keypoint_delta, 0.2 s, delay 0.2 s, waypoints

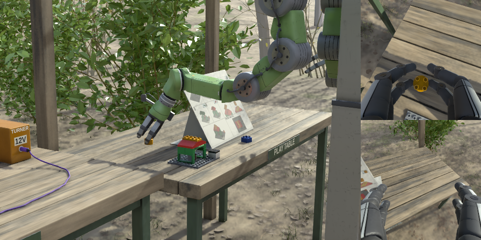R 615 297 2527, -43 58 69, 84 -1 54, 126, tips 18 -74 147, 18 74 147, -18 74 147, -18 -74 147. L -128 497 2024, -51 85 12, 23 0 97, 20, tips 18 19 147, 18 -17 146, -18 -22 147, -18 23 147. Base. Camera 585, 0 21 98, 100 0 0

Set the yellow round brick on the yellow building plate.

R501499501500502496498501499i500500500m500500500r500500500 L576448483507500512500500504t500502500i500497501m500502500r500495499 B500500500
